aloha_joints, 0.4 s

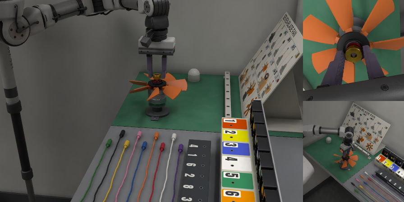R joints -56 96 83 106 82 95 41, 723 23 960, 0 0 -100, -100 3 0, 33. Torso joints 627. Base. Camera 909 -1207 1437, -15 90 -42, 99 16 -1
[-0.981, 1.679, 1.457, 1.848, 1.432, 1.650, 0.721, 0.30, 0.627, 0.000, 0.000, 0.000]

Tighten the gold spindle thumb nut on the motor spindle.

[-0.987, 1.722, 1.489, 1.852, 1.399, 1.604, -0.197, 0.30, 0.627, 0.000, 0.000, 0.000]
